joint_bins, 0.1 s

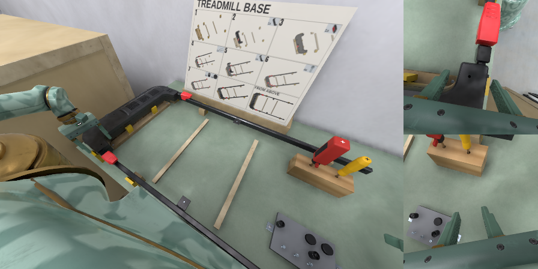R joints -11 65 18 132 -136 87 -25, 405 -354 153, 43 24 -87, 51 -86 1, 40. L joints 93 115 -108 94 -98 90 -148, 200 591 94, -1 -33 -94, -100 8 -2, 78. Torso joints 304. Base. Head 32 50. Camera 145 41 555, 54 34 -77, 53 -85 0

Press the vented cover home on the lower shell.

128 128 128 128 128 128 128 93 126 128 132 126 128 132 128 182 128 128 128 128 128 128
